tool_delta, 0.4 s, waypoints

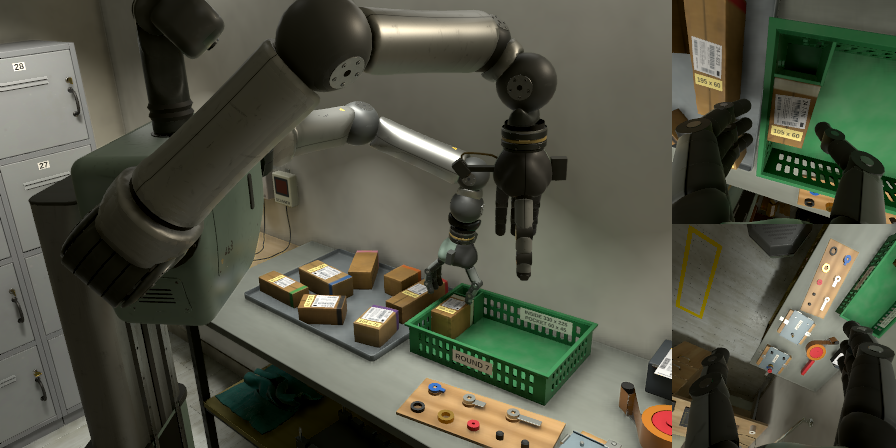R 238 392 848, 0 100 0, 18 0 98, 126, tips 0 -75 145, 23 74 147, 0 74 147, -23 74 147. L 232 755 1395, -13 99 11, 78 17 -60, 74, tips 0 46 145, 23 -45 147, 0 -45 147, -23 -45 147. Base. Camera 869, -3 37 93, 100 7 0

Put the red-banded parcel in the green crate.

R500500500500500500500 L507475494497499444507t500504500i500497500m500497500r500497500 B500500499
